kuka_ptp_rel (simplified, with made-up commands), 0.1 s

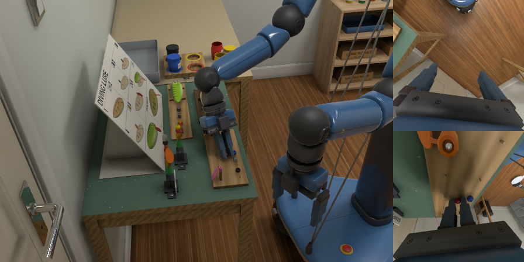R joints -19 26 54 30 -77 -89, 533 52 31, -9 49 -87, -98 -19 0, 13. L joints 22 13 97 0 -110 3, 478 376 132, 0 0 -100, -42 91 0, 94. Torso joints 742. Camera 814 897 814, -18 -77 -62, -96 26 -5

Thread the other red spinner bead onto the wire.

R: PTP_REL {A1 0.01, A2 -0.43, A3 2.20, A4 -0.19, A5 -1.53, A6 0.90}
R: GRIP(10.3)
